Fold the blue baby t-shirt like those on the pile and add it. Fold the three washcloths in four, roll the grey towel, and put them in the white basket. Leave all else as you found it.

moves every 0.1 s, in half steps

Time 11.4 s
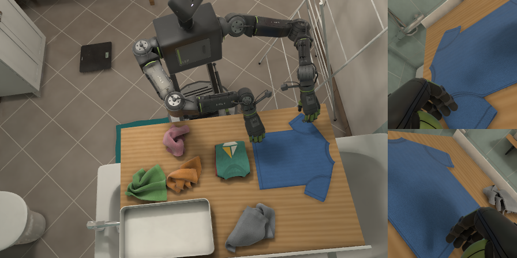C567 R532833374500600500539500408029t515525624i521569626m504569625r488570622l473572609e444783392 L588833395500600500471500596040t515481624i521425626m504426625r488425622l473423609e588801493

R502518501 L505516498
R497516501500502500500 L500516500
R497514501 L497516501
R497514501 L496514503
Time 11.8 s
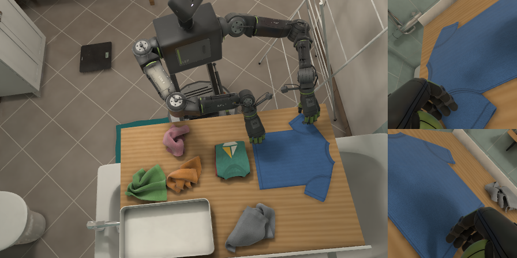C567 R533837374500600500538500407029t515525624i521569626m504569625r488570622l473572609e445785393 L589837395500600501472500596040t515481624i521425626m504426625r488425622l473423609e587803493

R499516502 L497514501
R497516501 L497514501
R497516501 L497514501
R497514501 L497512501
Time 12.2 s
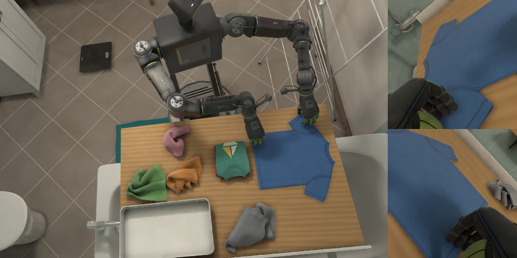C567 R533841374499600500538500407029t515525624i521569626m504569625r488570622l473572609e445788393 L589841395500600500472500596040t515481624i521425626m504426625r488425622l473423609e587803493

L497506501
hold
L496498503
hold
L499498502
R497502501 L499500502
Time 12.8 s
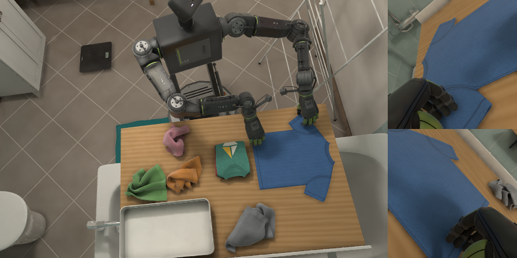C567 R533841374500600500538500407029t515525624i521569626m504569625r488570622l473572609e445788393 L589842395500600500472500596040t515481624i521425626m504426625r488425622l473423609e587804494

R497504501 L497504501
R496506503 L497504501
R496506503 L497504501
hold
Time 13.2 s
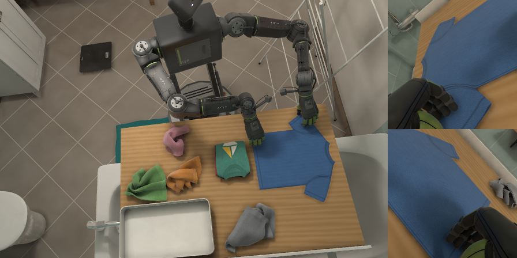C567 R532843374500600500538500407029t515525624i521569626m504569625r488570622l473572609e445789393 L589843395500600500472500596040t515481624i521426625m504426625r488425622l473423609e587804494

hold
L497502501
hold
R499498502 L497502501500500500500
L496504503
R497500501
